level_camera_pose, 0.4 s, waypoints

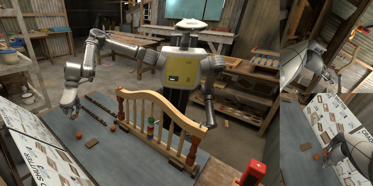R -318 484 612, 2 100 8, -13 8 -99, 13, tips 16 31 122, 18 72 123, 7 48 71, -10 45 64. L 408 760 843, -61 -77 -19, 38 -50 77, 104, tips 9 10 133, 25 -112 135, 6 -113 135, -11 -113 131. Base. Camera 1395, 1 49 87, 100 -2 0
R420621403502600508487508401013t500500500i500500500m500500500r500500500 L602690461439423481538450577104t500500500i500500500m500500500r500500500 B500500500

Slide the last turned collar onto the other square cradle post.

R451604386503599510491510401000t500504499i500497499r500500501 L602690461439423480538450577104
